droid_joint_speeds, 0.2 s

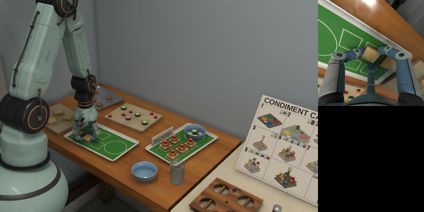R joints -7 15 144 -6 11 -78, 256 38 819, 0 0 -100, -2 100 0, 38, tips 0 -26 146, 24 13 146, -24 14 146. Torso joints 236. Base. Camera -595 -939 1663, 71 51 -48, 60 -80 3

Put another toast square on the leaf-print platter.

[0.00, 0.00, 0.00, 0.00, 0.00, 0.00, 0.84, 0.000, -0.029, 0.011, 0.044, 0.024, 0.017, -0.039, 0.021, 0.014, 0.000, 0.000, 0.000, 0.00]
